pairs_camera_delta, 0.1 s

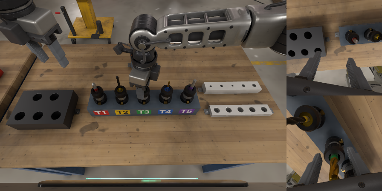R 1 -23 484, 0 54 84, 33 -79 51, 52. L -235 -95 365, 1 54 84, 95 25 -17, 53. Base. Head 0 57. Camera 523, 0 -54 -84

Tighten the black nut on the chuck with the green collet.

R: position x=+0 y=+0 z=-1 rotation rx=+0.0 ry=+0.2 rz=+0.2 | base forward=+0 left=+0 turn_left=+0.0 | head pan=+0.0 tilt=-0.1
